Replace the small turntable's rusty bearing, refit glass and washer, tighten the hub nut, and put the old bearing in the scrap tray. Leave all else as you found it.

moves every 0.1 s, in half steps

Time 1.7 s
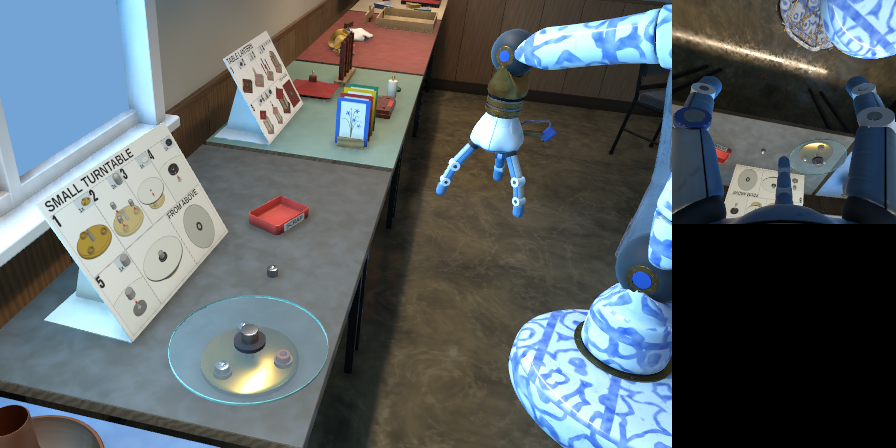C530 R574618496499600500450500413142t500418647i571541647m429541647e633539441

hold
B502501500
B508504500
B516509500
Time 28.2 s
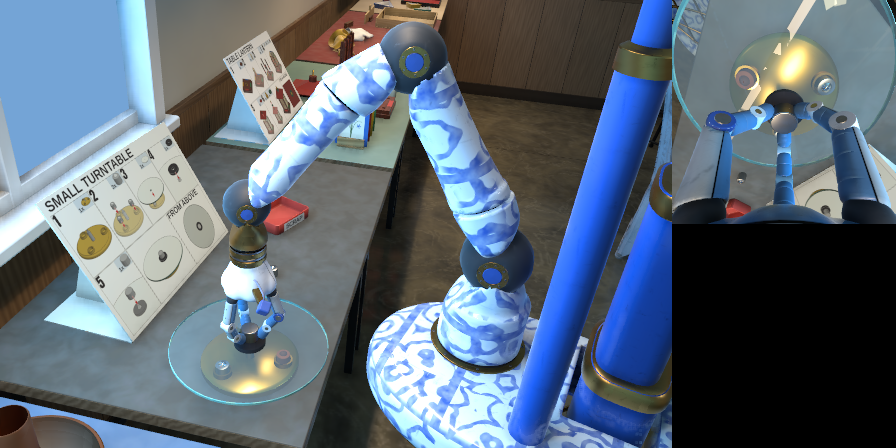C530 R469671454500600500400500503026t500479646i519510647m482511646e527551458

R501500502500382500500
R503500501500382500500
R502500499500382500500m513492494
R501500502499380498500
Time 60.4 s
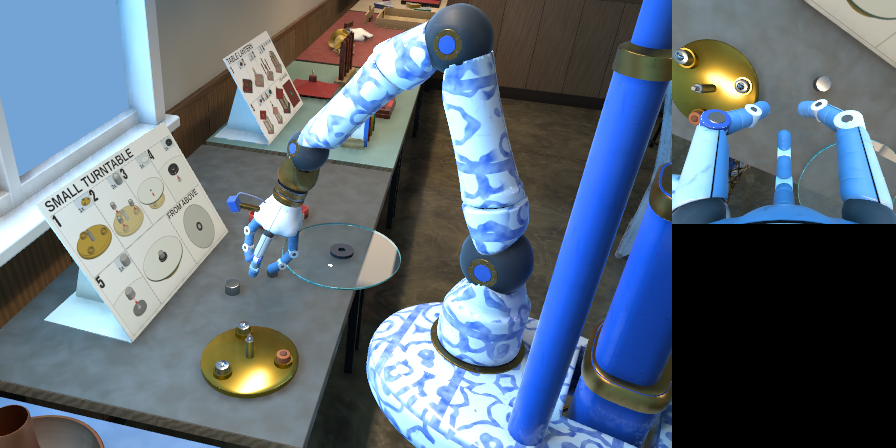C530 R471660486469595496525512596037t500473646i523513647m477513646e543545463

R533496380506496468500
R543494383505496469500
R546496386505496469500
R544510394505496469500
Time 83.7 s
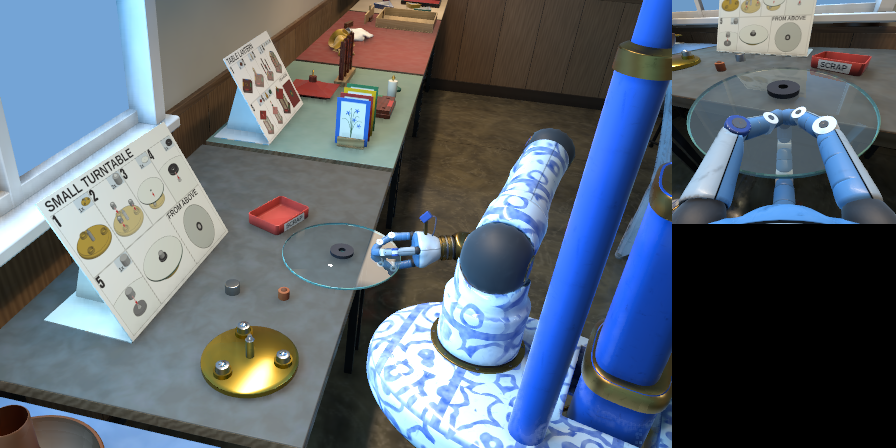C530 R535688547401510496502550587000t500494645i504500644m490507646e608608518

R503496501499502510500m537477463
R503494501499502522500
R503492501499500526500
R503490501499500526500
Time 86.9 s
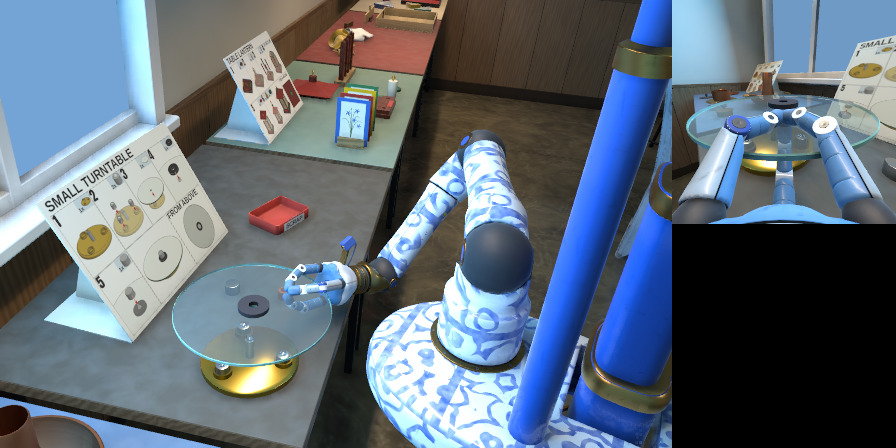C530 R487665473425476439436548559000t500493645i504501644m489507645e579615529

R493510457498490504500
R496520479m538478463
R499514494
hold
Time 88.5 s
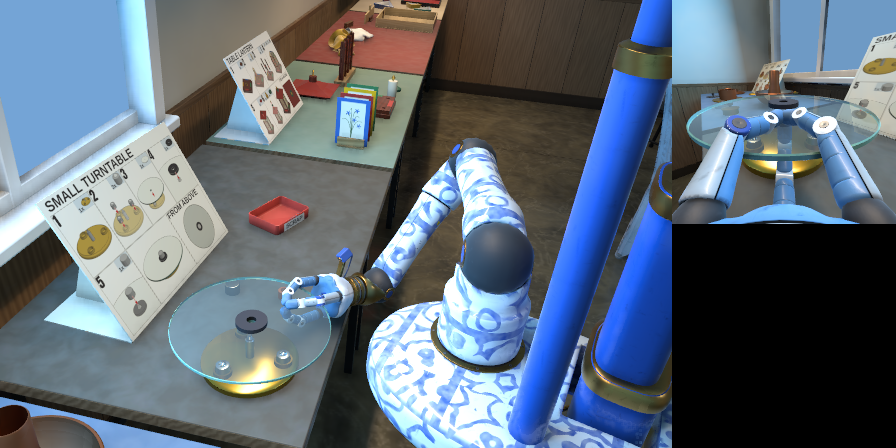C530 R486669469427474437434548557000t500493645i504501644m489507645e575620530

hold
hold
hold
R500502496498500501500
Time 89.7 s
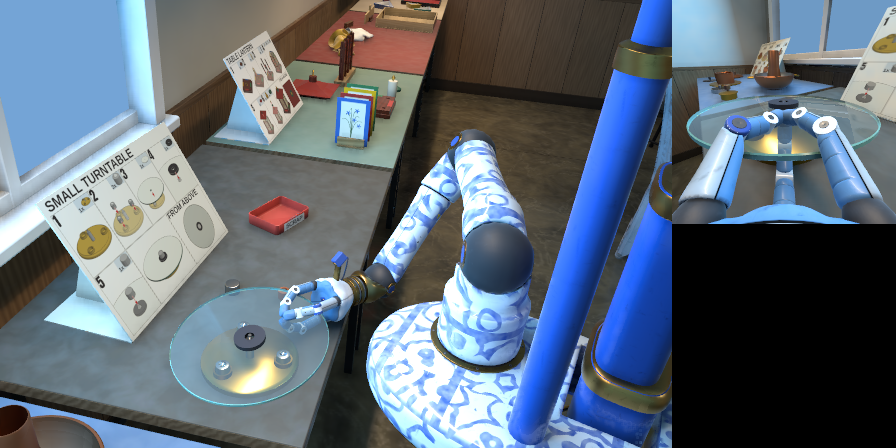C530 R485674468425488435439550561000t500493645i504501644m489507645e574615530

hold
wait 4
R500500500502500499500
R500504500508500490500
R499506498511500487500i465482463
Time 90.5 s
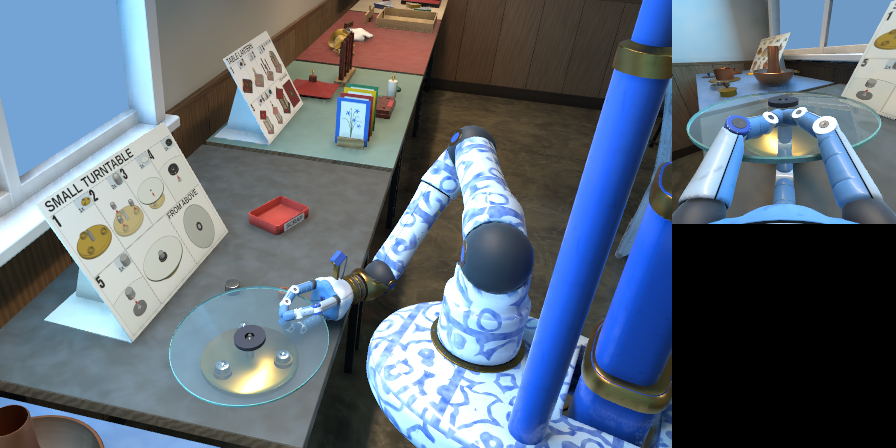C530 R485674468425493435441551563000t500493645i505501644m490507645e574612529

R501506497513500487500m536477464
R500506500515500486500
R500504500514500485500
R500504500513498483500i465482463
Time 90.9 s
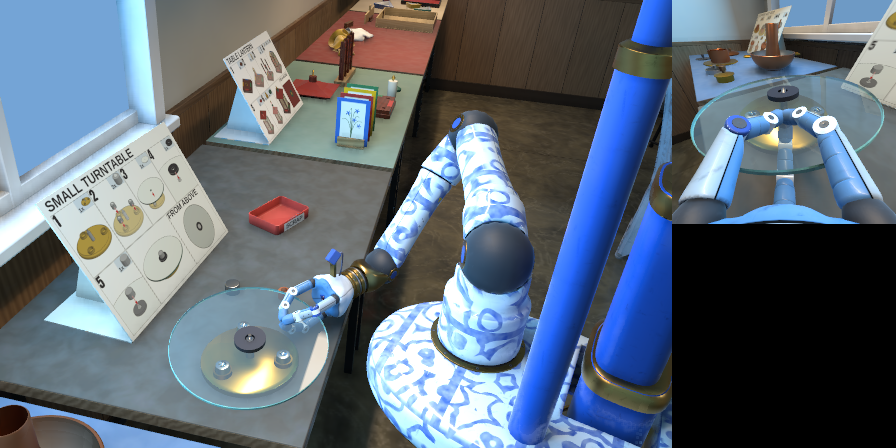C530 R485676468425508435447550568000t500494645i505501644m491507645e572603528

R500500500515498482500
R500500500517500482500m537477463
R502498499516500483500
R500498500510500489500
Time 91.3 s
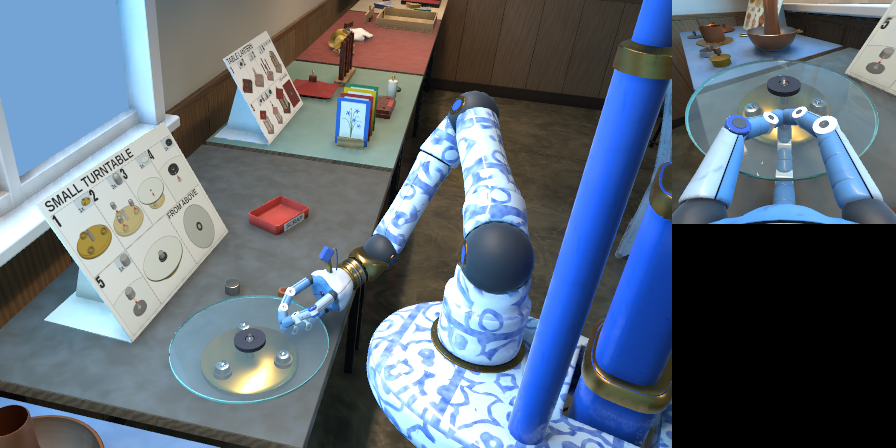C530 R485677468427524436452549573000t500494645i505501644m489507646e570593525

hold
R500500500503500498500m538477461
hold
hold
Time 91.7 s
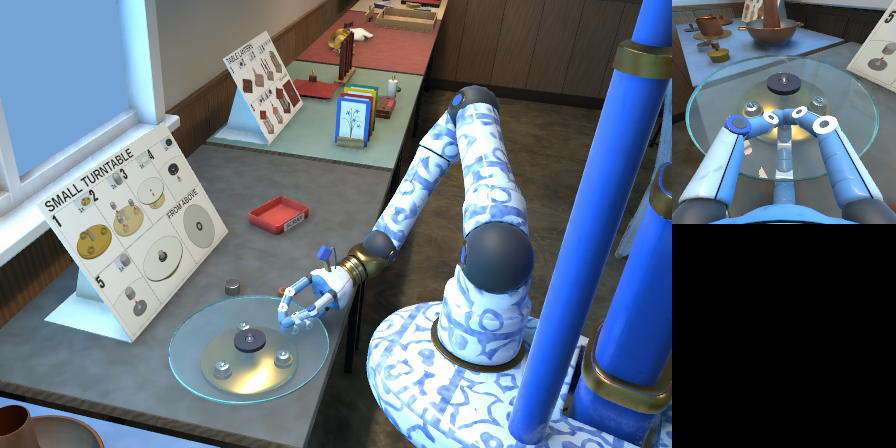C530 R485677468427527437453548574000t500494645i505501644m489507646e569591524

R500500500t500529477i465482464m538477462
Rt500520485i474487476m530482474
Rt500501496i495499494m510493492
Rt500486501i512509502m494503499
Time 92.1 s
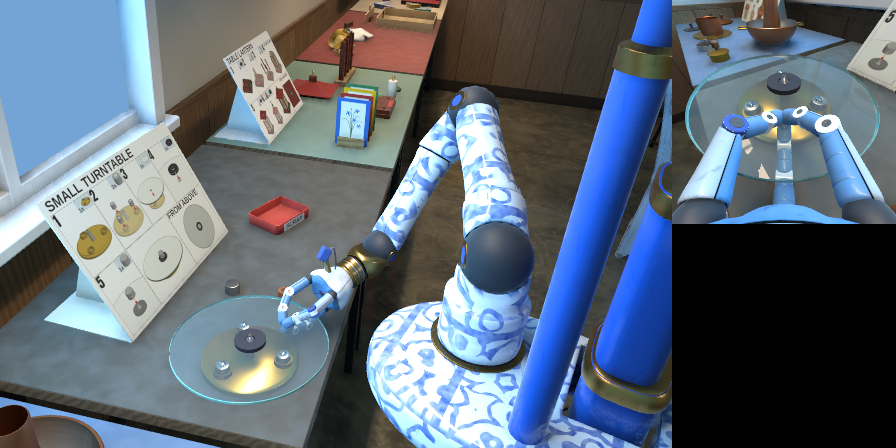C530 R485678468428527437454548574003t500491644i506501643m488507646e569591524

Rt500486502i513510503m492504500
Ri512509504m492505501
Rm495503501
Rm499501500
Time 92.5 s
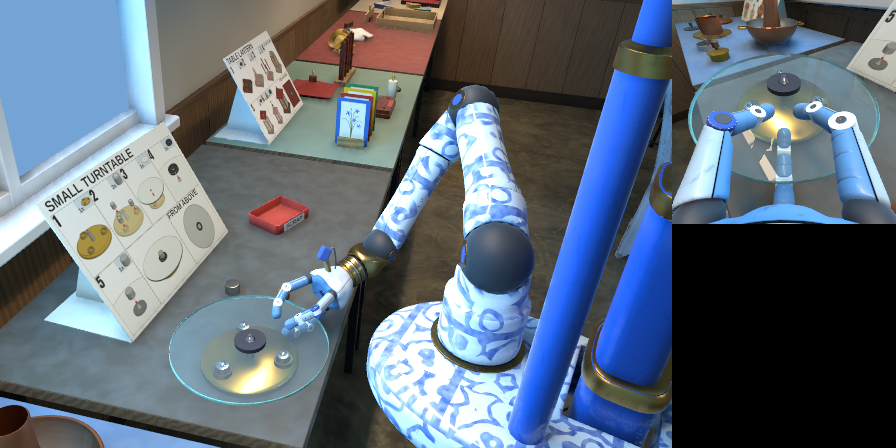C530 R485677468428528437454548574027t500479646i518510646m480512647e569591524

hold
Rm501499500
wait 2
R519500516t500494500i505503500m496503500
R540500535t500491500i507504500m493504500
R551500546t500493500
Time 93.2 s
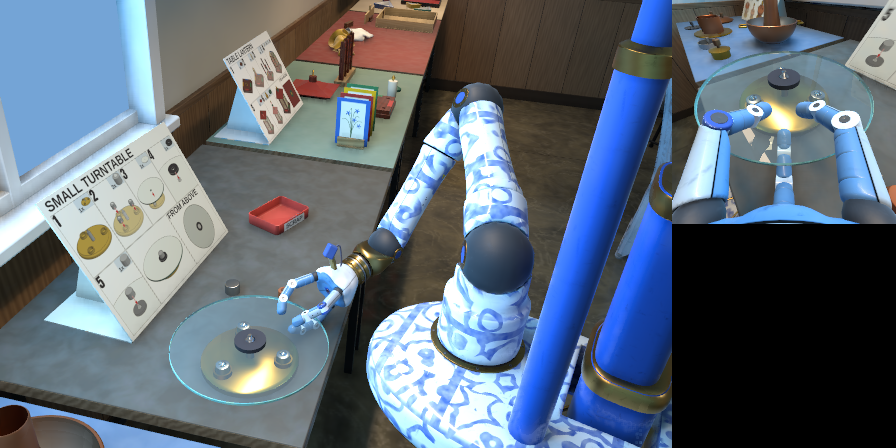C530 R489677471427528437454548574036t500473646i522513647m478513647e572589523

R553498550
R553492550501500497500
R549478545505498492500
R528446530517498482500
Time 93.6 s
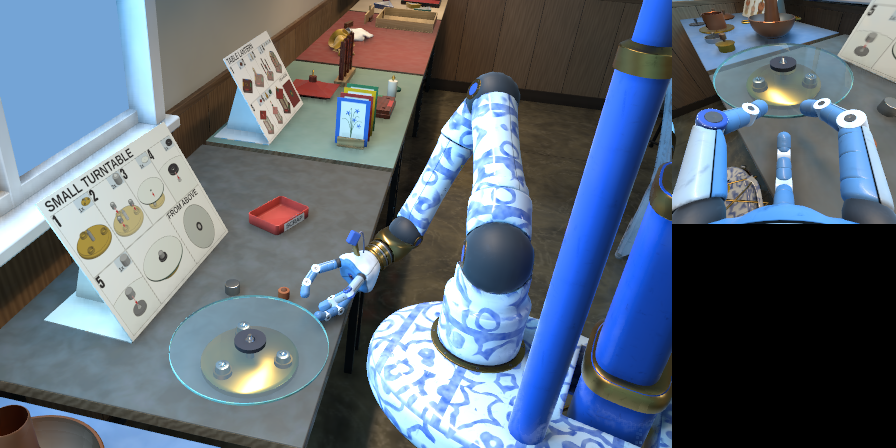C530 R501675481428531438455548575044t500470646i525515647m474515647e576581518

R503422512531494474500
R486438504540476481500
R477468509543456493500
R469486519541446498500
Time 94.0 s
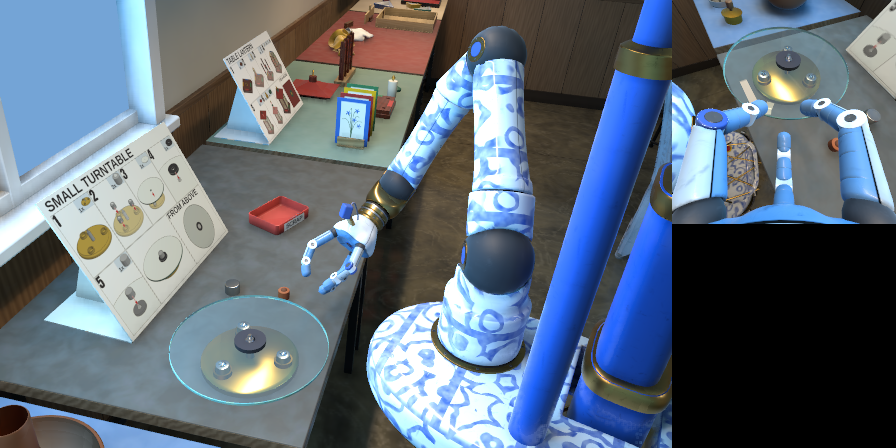C530 R500664484444556439447533578044t500470646i526515647m474515647e567558499

R465488519542446500500
R460490522544446499500
R454490528544446499500
R447490532544446499500
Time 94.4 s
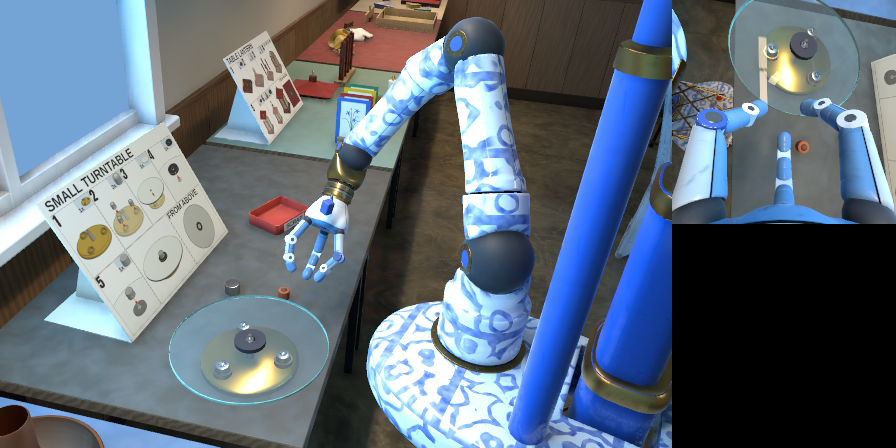C530 R492662489469576442419511558044t500470646i526515647m474515647e555554493

R442488535545446501500
R435490535545446501500
R427490535545446501500
R421492531545448501500
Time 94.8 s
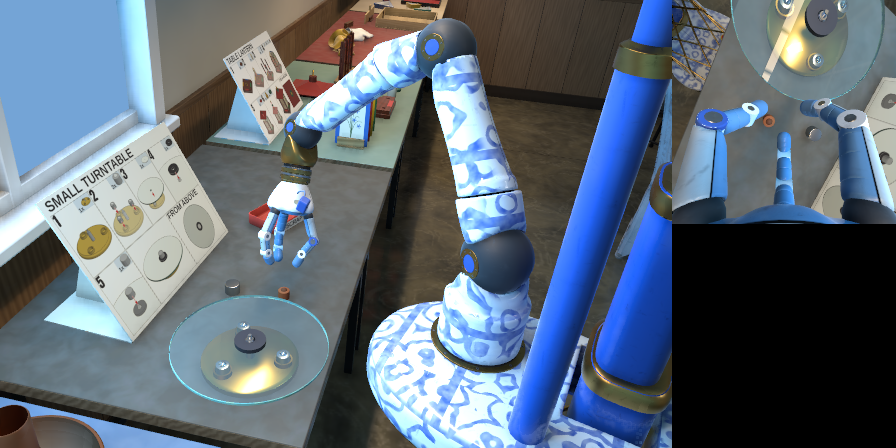C530 R479660497489592461402498522044t500470646i526515647m474515647e543555489

R415492530547448500500
R411496526547446500500
R412506521542448500500
R431534514533462501500
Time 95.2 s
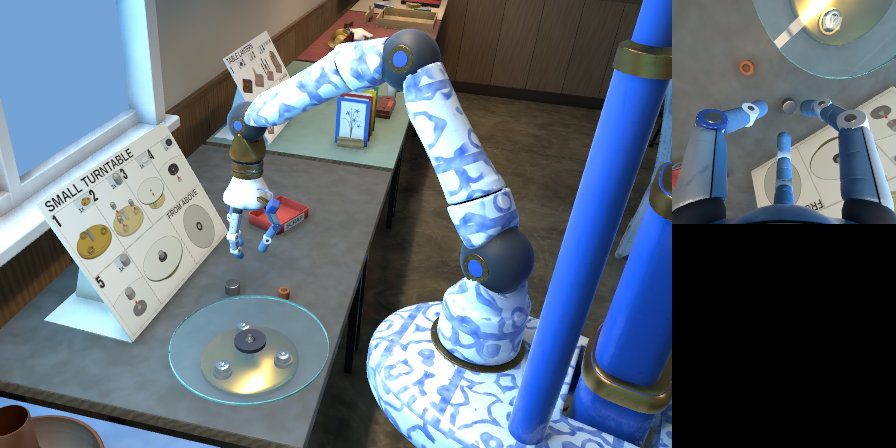C530 R461660504500600490402498482044t500470646i526515647m474515647e529560485

R455560511522480501500
R478564506510492501500
R494554501
R502532499
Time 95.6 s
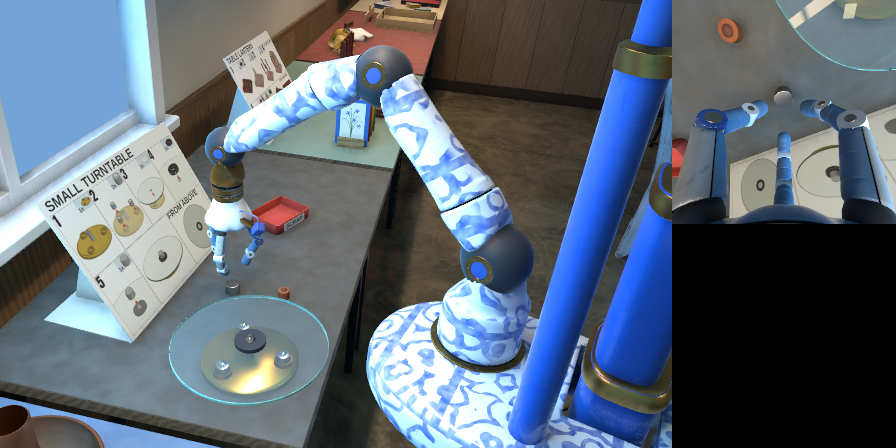C530 R454671506500600500404500472044t500470646i526515647m474515647e520566486

hold
R503502501500500500500
hold
hold
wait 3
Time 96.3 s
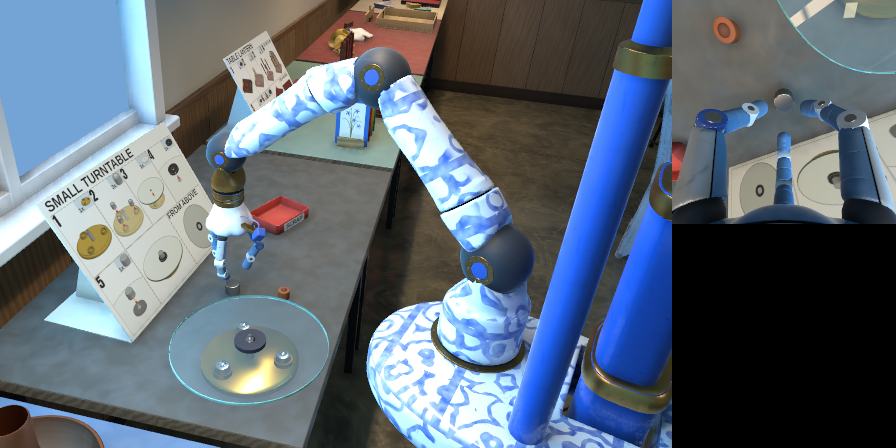C530 R454673506500600500404500472044t500470646i526515647m474515647e520567486

R502522499
R502544499e490522515
R500550500
R500542500
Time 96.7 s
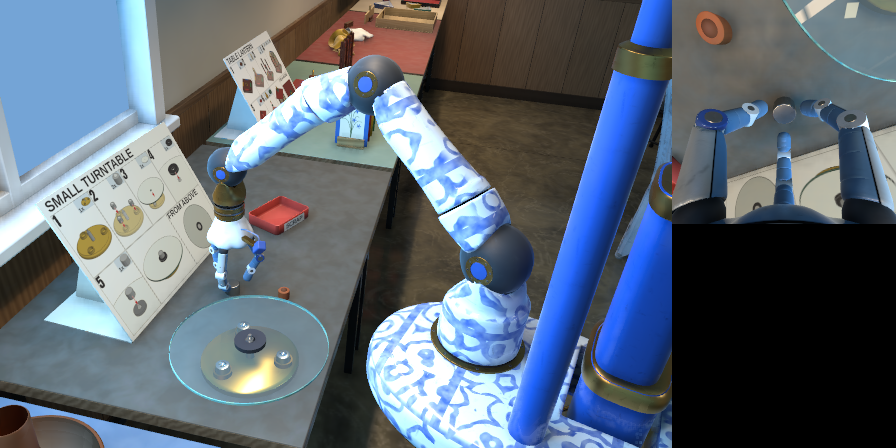C530 R455681506500600500404500472044t500470646i526515647m474515647e518570488

R499530498
R500520500
R500508500
R502502499
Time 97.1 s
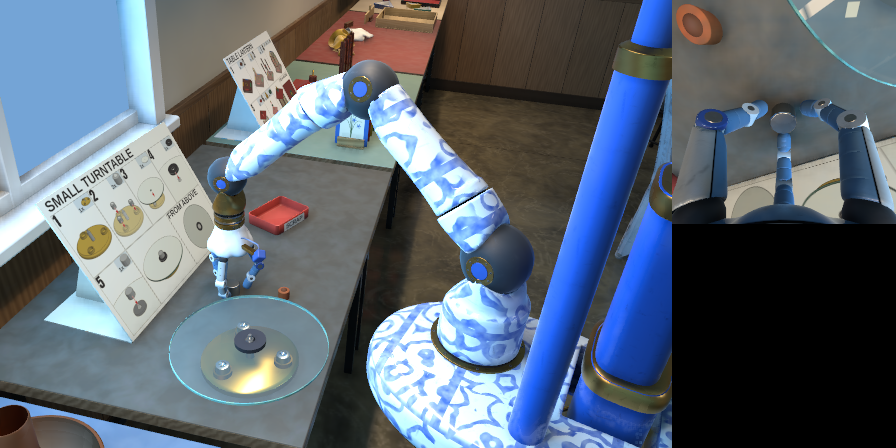C530 R454685505500600500404500472044t500470646i526515647m474515647e516573489

hold
hold
Rt500502500i497498500m503498500
Rt500505500i495497500m505497500
hold
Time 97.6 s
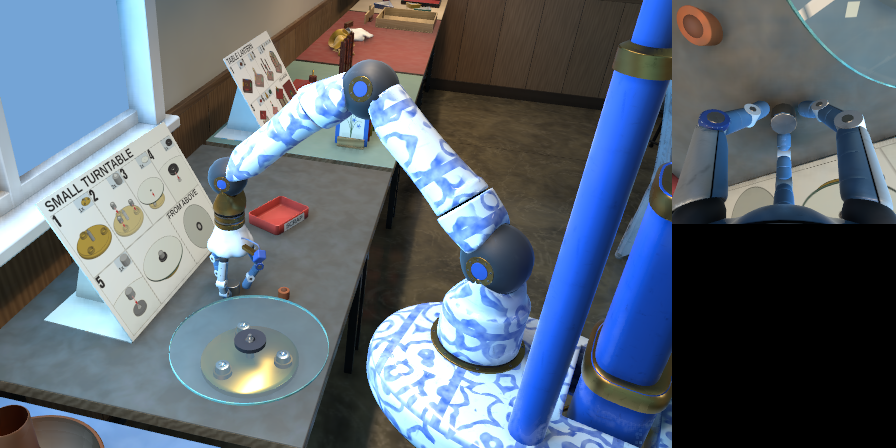C530 R455685505500600500404500472037t500473646i523513647m477513647e516572489

Rt500505500i495497500m505497500
Rt500505500i495497500m505497500
Rt500505500i495497500m505497500
Rt500499500i495497500m500500499
Rt500503499i496497498m505497498
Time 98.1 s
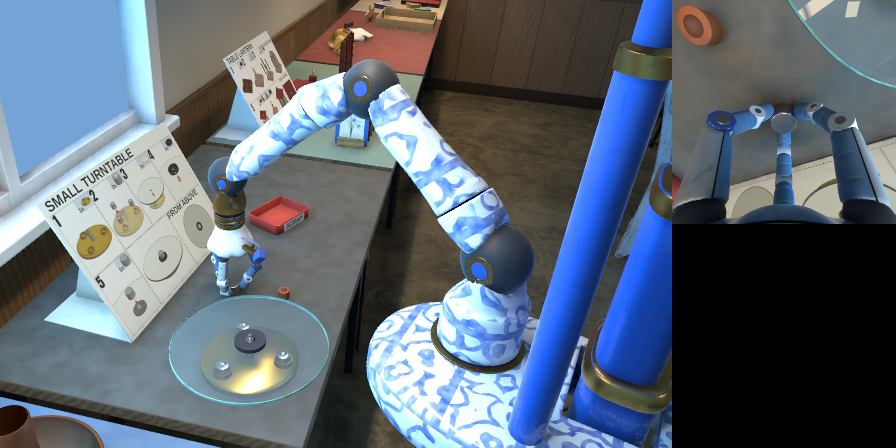C530 R455685505500600500404500472029t500477647i518511648m480512648e516572489

Rt500507497i491495495m511494495
Rt500509497i491495495m512493495
Ri491495495m511494495
hold
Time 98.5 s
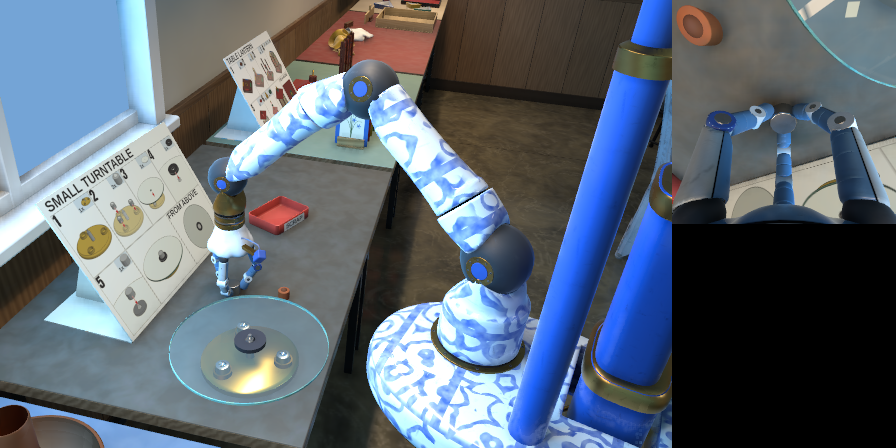C530 R455685505500600500404500472027t500478646i517510647m481511647e516572489

hold
R500472500
R500444500
R501424495
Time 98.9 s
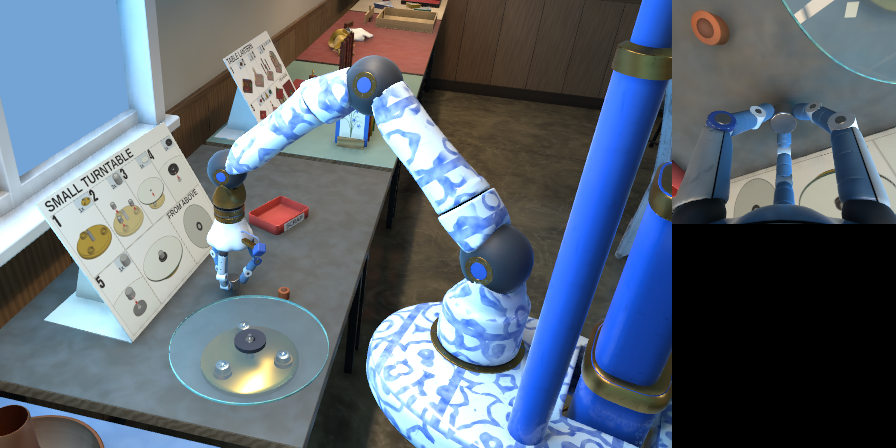C530 R455680505500600500404500472027t500478647i518510646m481511647e518570488

R504420488500496500500
R505434478500478500500t500509496i488494494m512492494
R508454472500456500500t500510496i487494494m513491494
R509472469499434498500t500511495i486493493m514491493
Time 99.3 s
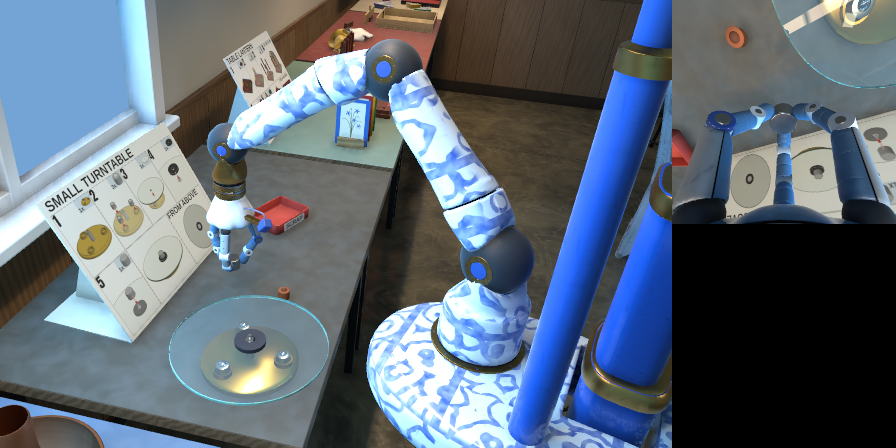C530 R456666501499600500410500457026t500479646i517510646m481511647e524562484

R512482465499420498500
R513488459498412501500
R514494454498410501500
R515498451500412500500
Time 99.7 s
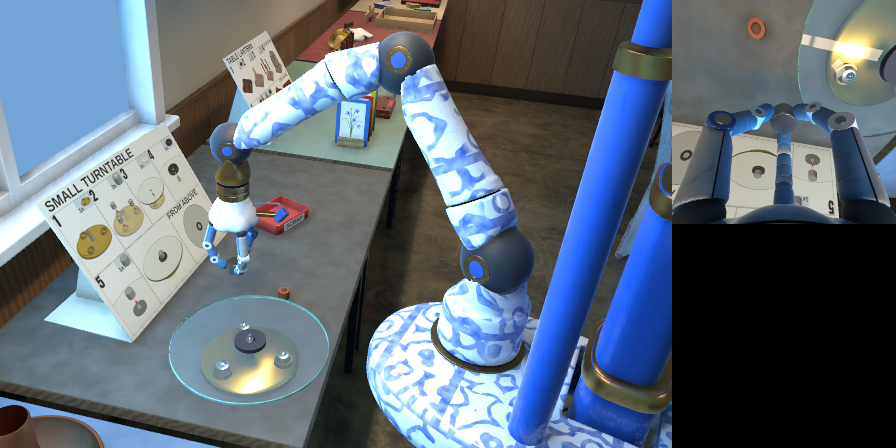C530 R458663493499600500453500412026t500479646i517510646m481511647e528560484

R514498450499412498500
R515498451499412498500
R515498451500410500500
R517498450498410501500e512500512
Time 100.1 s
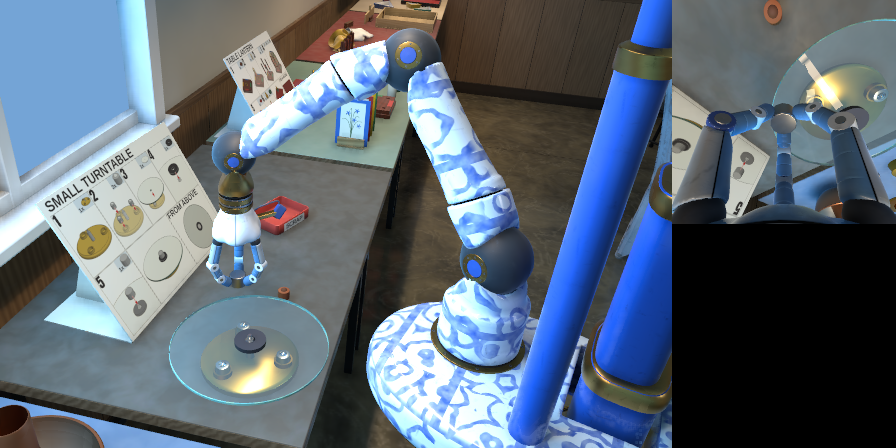C530 R461663482500600500517500401026t500479646i517510646m481511647e531558485

R516498448497410499500e509504515
R515500451499412498500e506504513
R515500451500412500500e503504510
R515498451498412501500e504506511
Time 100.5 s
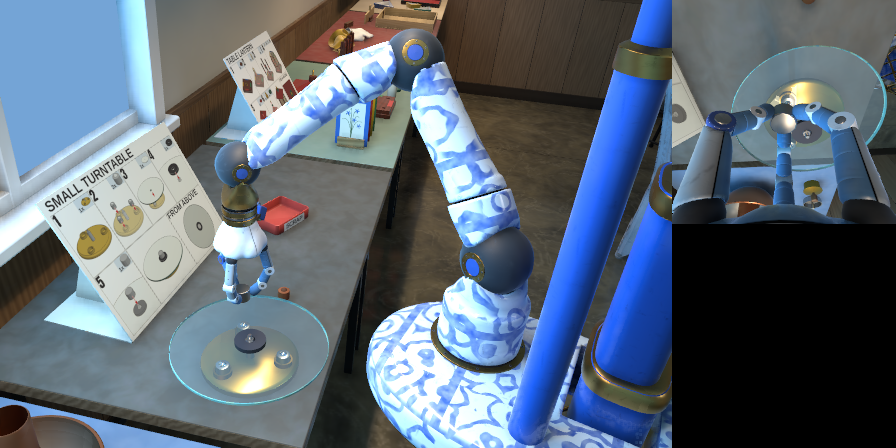C530 R464663472500600500568500427026t500479646i517510646m481511647e532559487

R515498451498412501500e503508512
R517500450500412500500
R514498450500412500500
R514500454497418499500
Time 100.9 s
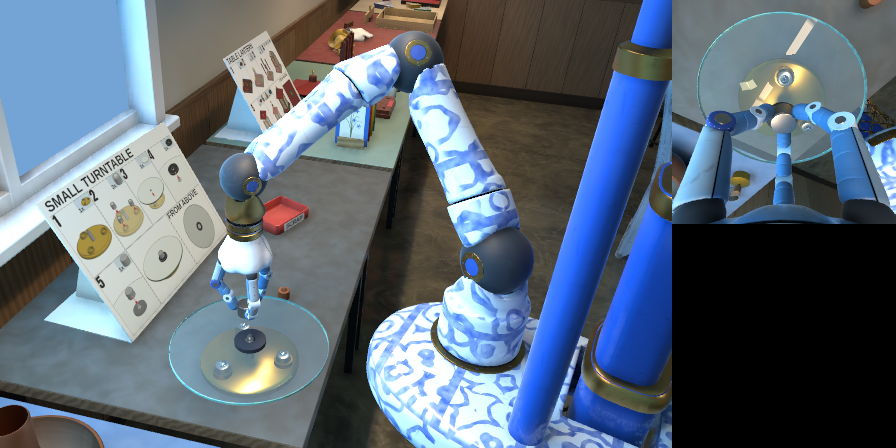C530 R468663460500600500600500493026t500479646i517510646m481511647e532561489

R512504462497428499500
R508512472500448500500
R506520482500472500500
R502516492i486494494m513490493
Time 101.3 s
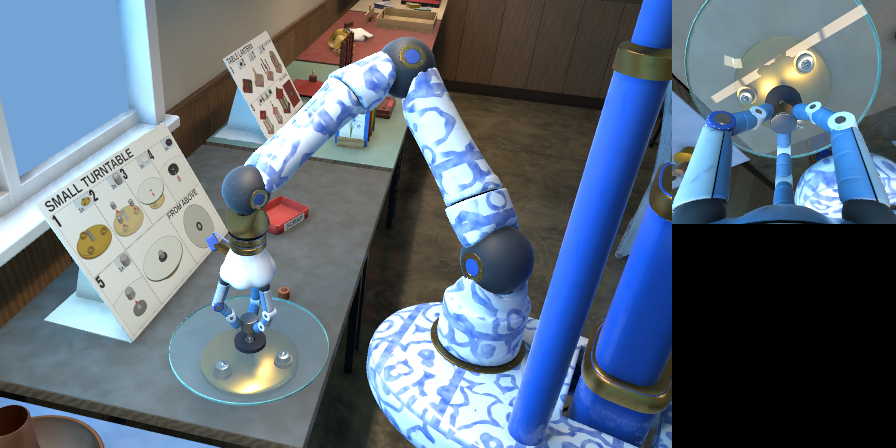C530 R470666454500600500595500532026t500479646i517510646m481511647e529564491

R502504499498498501500
R500498500
R500498500500500500500
hold
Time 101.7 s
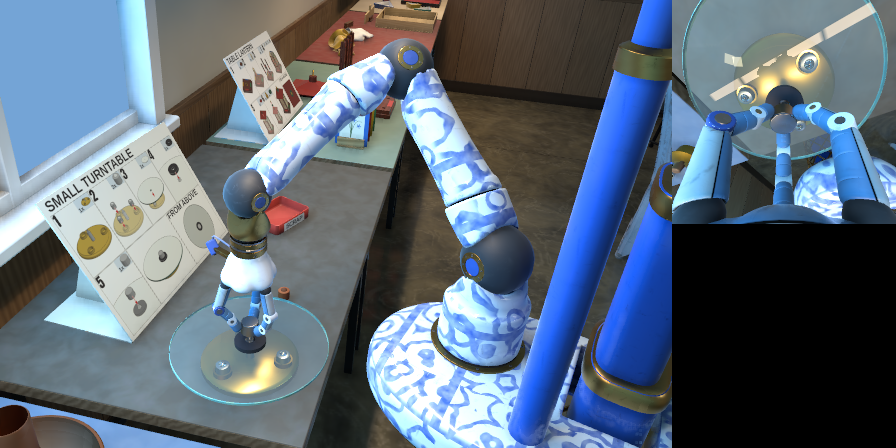C530 R470667453500600499594500534026t500479646i517510646m480511647e529564492

hold
hold
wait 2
R499506503
R499512503
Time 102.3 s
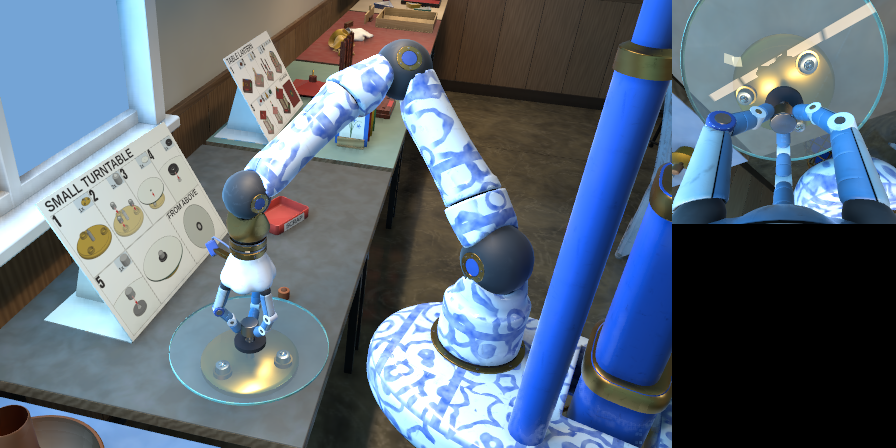C530 R470668454500600500594500533026t500479646i517510646m480511647e529564492

R501512502
R500510500i488493493m514491493
R500510500
R500508500
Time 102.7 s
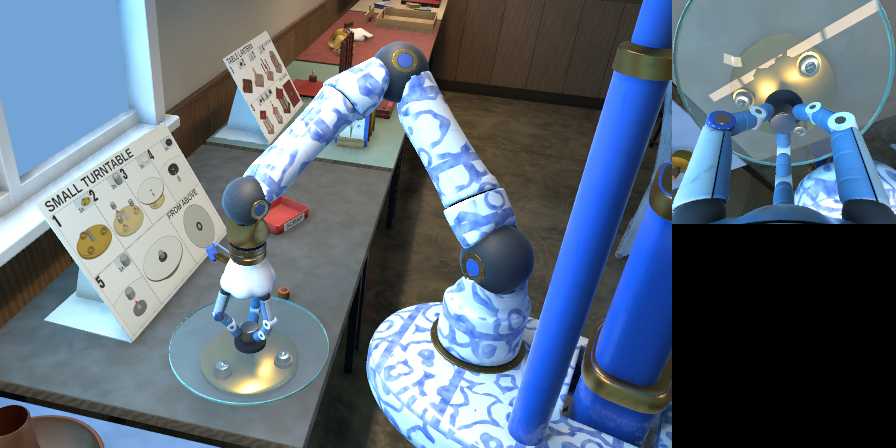C530 R469670454500600500594500533026t500479646i517510646m480511647e528565492

hold
hold
R500502500
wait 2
R500502500500548500500
R500502500500598500500
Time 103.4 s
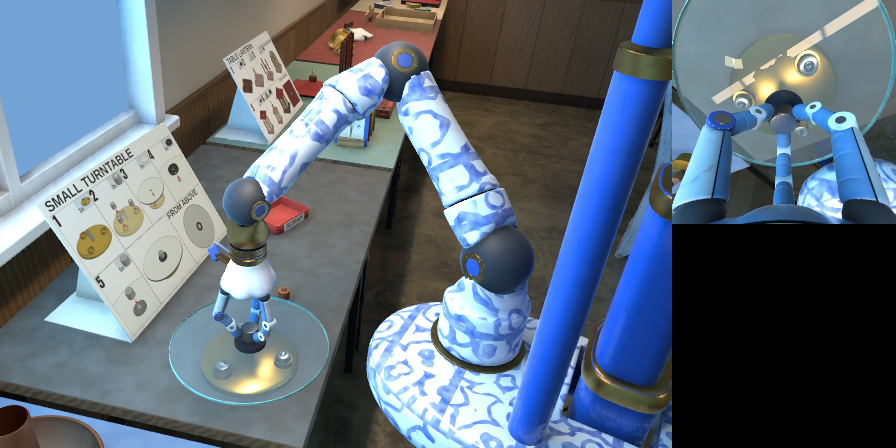C530 R469670454500600499598500521026t500479646i517510646m481511647e527564491

R500500500502618499500
R500500500502620499500
R500502500500620500500
R500502500500620500500
